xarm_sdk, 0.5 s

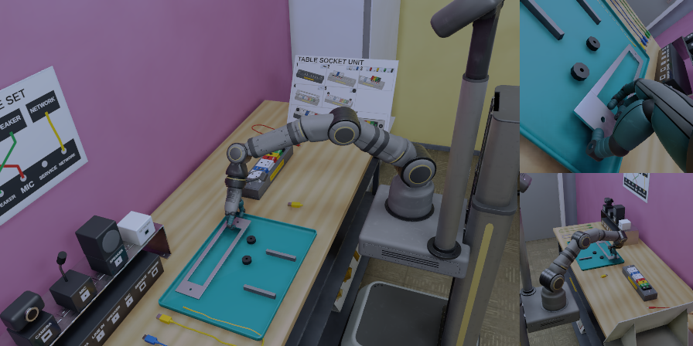R 524 288 25, 0 -8 -100, 2 100 -8, 22, tips 14 15 91, 14 63 92, 5 37 58. Base. Camera -51 1167 900, 40 -73 -56, -90 -42 -10
arm.set_servo_cartesian([524.4, 288.2, 24.7, -175.2, -0.1, 178.9])
arm.set_gripper_position(228)
arm.move_thumb(13.7, 15.4, 90.9)
arm.move_index(13.7, 62.6, 91.7)
arm.move_middle(5.0, 36.6, 58.3)
base.move(0.0, 0.0, 0.0)

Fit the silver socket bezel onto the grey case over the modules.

arm.set_servo_cartesian([516.8, 246.6, 25.7, -175.2, -0.1, 177.5])
arm.set_gripper_position(71)
arm.move_thumb(14.6, 26.5, 87.9)
arm.move_index(15.7, 51.6, 87.7)
arm.move_middle(5.0, 37.1, 55.9)
base.move(0.0, 0.1, 0.0)
